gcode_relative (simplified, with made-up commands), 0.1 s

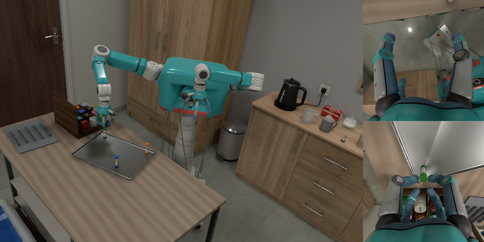R 370 -471 107, 0 0 -100, 17 -98 0, 29, tips 0 -21 123, 21 0 123, 0 21 123, -21 0 123. L 418 31 308, 0 0 -100, 0 -100 0, 126, tips 0 73 123, 73 0 123, 0 -73 123, -73 0 123. Base. Camera 1819 7 1071, -86 -3 -51, -10 99 12

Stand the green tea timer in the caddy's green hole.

T1 G91 G1 X-0.2 Y0.1 Z-3.5 A0.0 B0.0 C0.0 S29.3
